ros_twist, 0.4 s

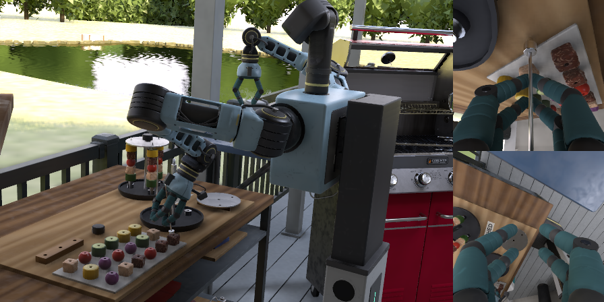R 442 -373 338, -1 0 -100, -88 -48 0, 27, tips 19 -22 131, 19 22 131, -19 22 131, -19 -22 131. L 396 193 75, 29 43 -86, -84 55 0, 0, tips 19 6 129, 19 -2 128, -19 -5 131, -19 5 131. Base. Camera -467 1403 639, 47 -85 -24, -87 -50 6

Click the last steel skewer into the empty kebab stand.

right_twist: {linear: {x: 0.000, y: 0.000, z: 0.000}, angular: {x: 0.00, y: 0.00, z: 0.00}}
right_gripper: {position: 0.027}
right_thumb: {thumb_x: 0.000, thumb_y: 0.000, thumb_z: 0.000}
right_index: {index_x: 0.000, index_y: 0.000, index_z: 0.000}
right_middle: {middle_x: 0.000, middle_y: 0.000, middle_z: 0.000}
right_ring: {ring_x: 0.000, ring_y: 0.000, ring_z: 0.000}
left_twist: {linear: {x: -0.004, y: -0.012, z: -0.022}, angular: {x: 0.04, y: -0.01, z: -0.02}}
left_gripper: {position: 0.000}
left_thumb: {thumb_x: 0.000, thumb_y: -0.003, thumb_z: 0.000}
left_index: {index_x: 0.000, index_y: 0.000, index_z: 0.000}
left_middle: {middle_x: 0.000, middle_y: 0.000, middle_z: 0.000}
left_ring: {ring_x: 0.000, ring_y: 0.000, ring_z: 0.000}
cmd_vel: {linear: {x: 0.000, y: 0.000}, angular: {z: 0.000}}
